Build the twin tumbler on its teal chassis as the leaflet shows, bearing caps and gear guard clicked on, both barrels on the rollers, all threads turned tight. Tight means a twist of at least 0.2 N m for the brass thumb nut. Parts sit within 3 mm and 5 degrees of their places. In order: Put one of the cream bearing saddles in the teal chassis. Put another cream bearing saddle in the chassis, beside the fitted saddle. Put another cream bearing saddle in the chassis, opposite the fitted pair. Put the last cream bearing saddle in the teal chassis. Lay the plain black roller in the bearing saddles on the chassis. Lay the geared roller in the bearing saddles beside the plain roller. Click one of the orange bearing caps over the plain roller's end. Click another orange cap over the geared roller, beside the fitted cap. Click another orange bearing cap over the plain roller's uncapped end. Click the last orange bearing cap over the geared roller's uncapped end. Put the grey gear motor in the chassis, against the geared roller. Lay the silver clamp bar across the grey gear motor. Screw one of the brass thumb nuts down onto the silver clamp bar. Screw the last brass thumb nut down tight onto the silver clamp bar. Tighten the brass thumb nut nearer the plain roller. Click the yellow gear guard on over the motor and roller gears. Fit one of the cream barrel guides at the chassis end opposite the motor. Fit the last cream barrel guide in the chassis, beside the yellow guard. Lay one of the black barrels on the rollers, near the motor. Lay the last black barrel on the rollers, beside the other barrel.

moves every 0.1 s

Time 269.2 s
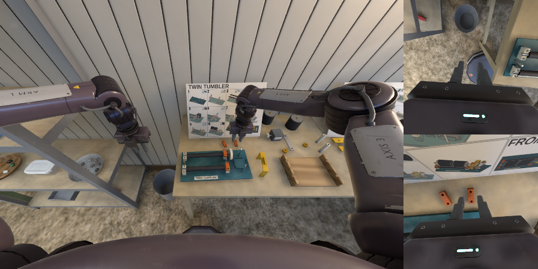C550 R547649363500600500600500504030e580545305 L434624332500600500600500504031e386532280 E500550

R501507498
R501507498
R501508498
R501507499
R501504499
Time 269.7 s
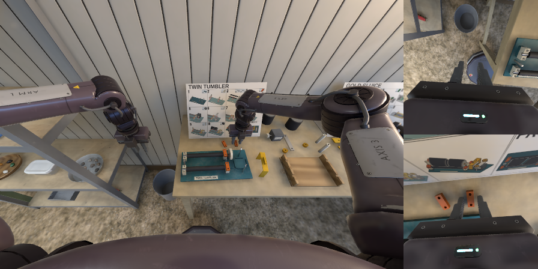C550 R547653363500600500600500503030e580548305 L434624332500600500600500504031e386532280 E500550

hold
hold
hold
R500499499500500500470
hold
hold
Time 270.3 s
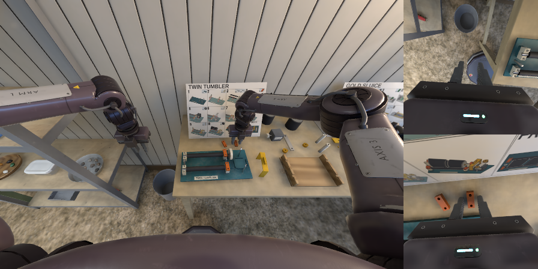C550 R547654363500600500600500503030e580548305 L434624332500600500600500504031e386532280 E500550

hold
hold
hold
R501496498
R501490498
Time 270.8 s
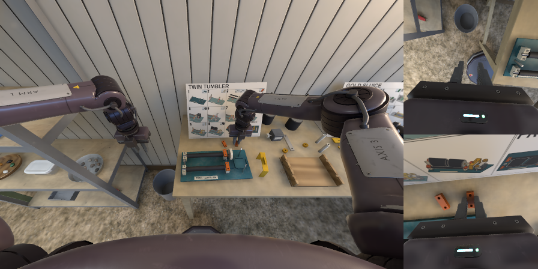C550 R547653363500600500600500503015e580548305 L434624332500600500600500504031e386532280 E500550

R500481499
R499470498
R494465494
R487466489
R477475483
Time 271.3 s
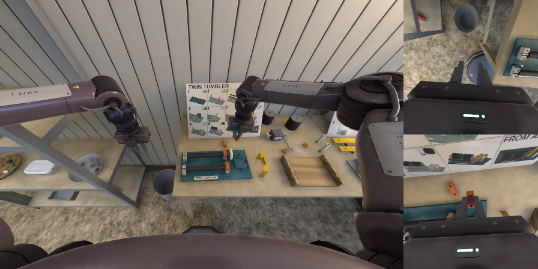C550 R543636360500600501600500503015e583539303 L434624332500600500600500504031e386532280 E500550

R466486477
R459494473
R457497472e482498506
R457499471499499500500e481499506
R457499471e480501506
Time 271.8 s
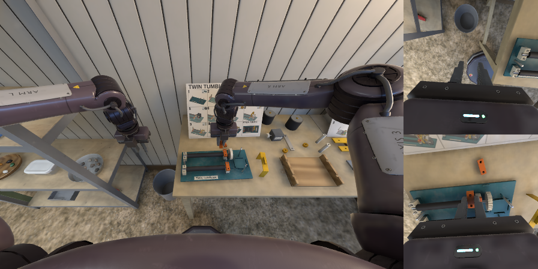C550 R520634346501600500600499504015e577537305 L434624332500600500600500504031e386532280 E500550

R458500471
R457499471500500501500
R457499471
R458499471e467497504
R459499472e464492502
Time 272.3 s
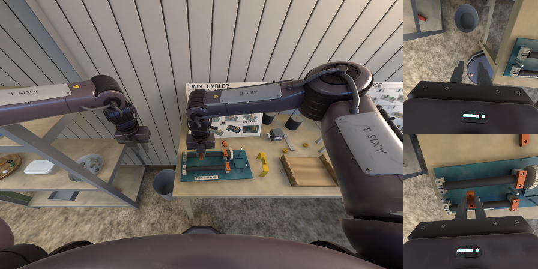C550 R495634330500600500600500504015e563537308 L434624332500600500600500504031e386532280 E500550

R461499474e466497501
R467499477500499500500
R474499481
R482499486
R489499491
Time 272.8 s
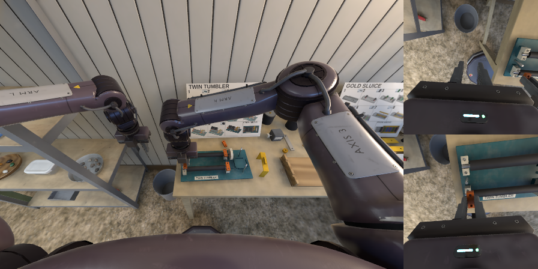C550 R480634320500600500600500505015e549537308 L435624332500600500600500504031e387532280 E500550

R494499495500500501500
hold
hold
hold
R501505498
R501510498501500500500
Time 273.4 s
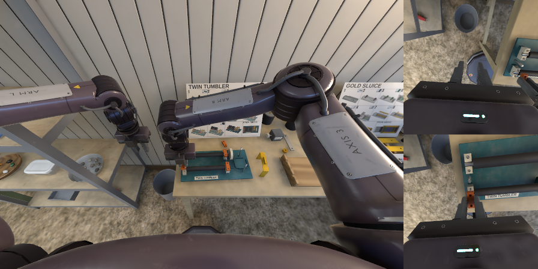C550 R479635319500600500600500505015e547538308 L435624332500600500600500504031e386532280 E500550

R501511499
R501510499
R501508499
R501507499
R501507499
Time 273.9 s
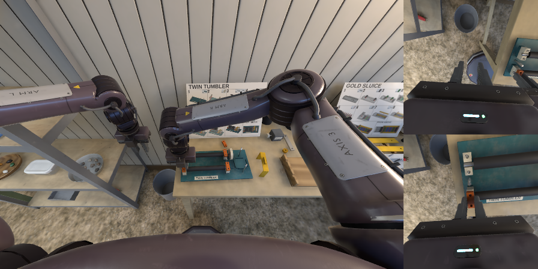C550 R479640319500600501600500505015e546541309 L435624332500600500600500504031e386532280 E500550

R501506499
R501506499
R501507499
hold
hold
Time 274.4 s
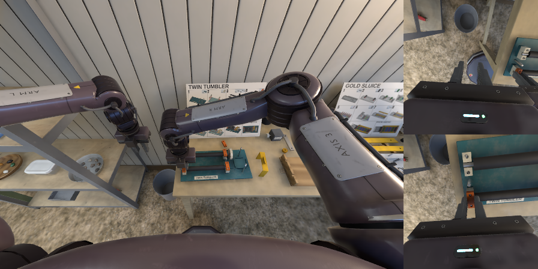C550 R479642320500600501600500505015e545542309 L434624332500600500600500504031e386532281 E500550

R501502499
R501498498
R501497498
hold
hold
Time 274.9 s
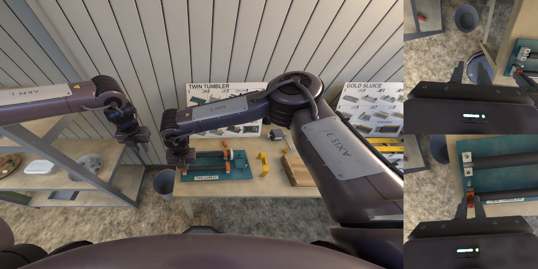C550 R479641319500600500600500505015e546542308 L435624332500600500600500504031e386532280 E500550

hold
R500498499
R500500499
hold
hold
hold
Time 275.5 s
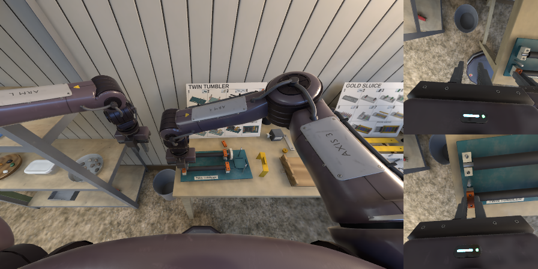C550 R479641319500600500600500505015e546542309 L434624332500600500600500504031e386532280 E500550

R501500499500500500510
R501500499500500500506
hold
hold
hold
R501500499
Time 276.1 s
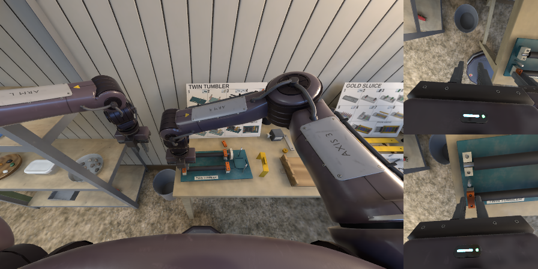C550 R479642319500600500600500505021e546542309 L435624332500600500600500504031e386532280 E500550

hold
hold
R502496499
R502490499
R505483502500499500500
R511477507500498500500
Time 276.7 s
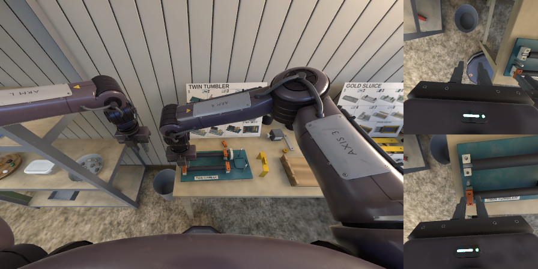C550 R480636320500600500600500506021e547540308 L435624332500600500600500504031e387532280 E500550

R521478516500497500500
R531486524500496500500
R538493529500495500500e525490498
R541497531500494500500
R541498533500494500500
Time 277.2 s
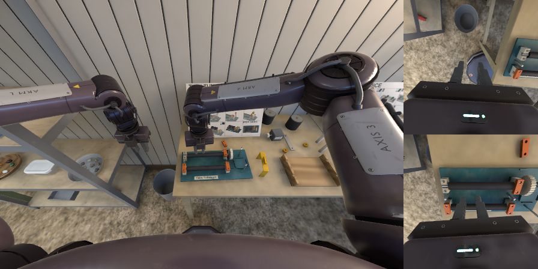C550 R499631336500600500599500515021e560533307 L434624332500600500600500504031e386532280 E500550

R540499532500494500500
R540499532500495500500
R541500532500495500500
R541501532500494500500
R539503531500494500500
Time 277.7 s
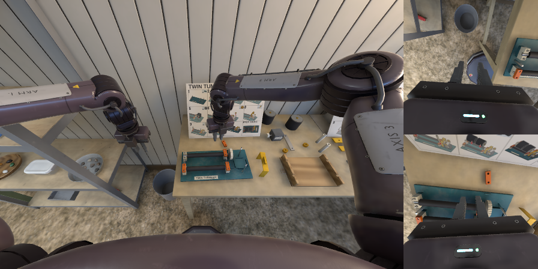C550 R521631354500600500597500526021e570532306 L434624332500600500600500504031e386532280 E500550

R533509526500495500500
R526519519501497500500
R517526512501498500500
R509527505
R503522501
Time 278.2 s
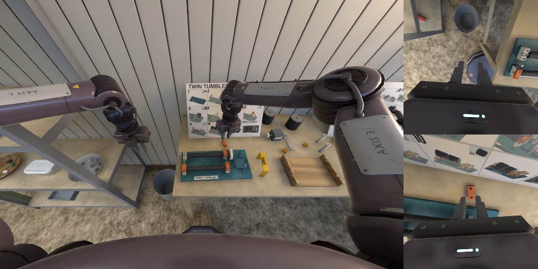C550 R531643363500600500595500531021e570539307 L434624332500600500600500504031e386532280 E500550

R501515499
R500507498e497511502
hold
hold
R501499499
hold
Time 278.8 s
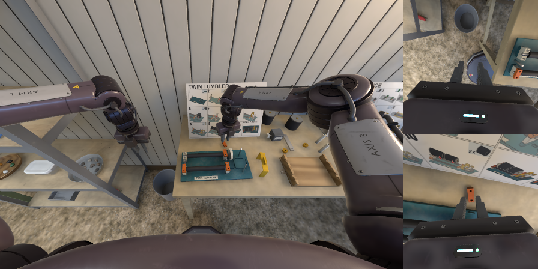C550 R531646363500600500595500530021e570543308 L434624332500600500600500504031e386532280 E500550

R501501499500500500509
R501504499
R501506498
R501507498
R501507498
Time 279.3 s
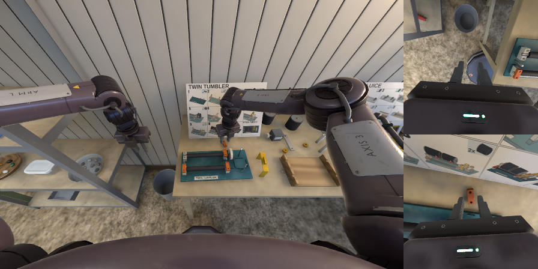C550 R531650363500600500595500530030e570545308 L434624332500600500600500504031e386532280 E500550

R501507498
R501507498
R501508499
R501506499
hold
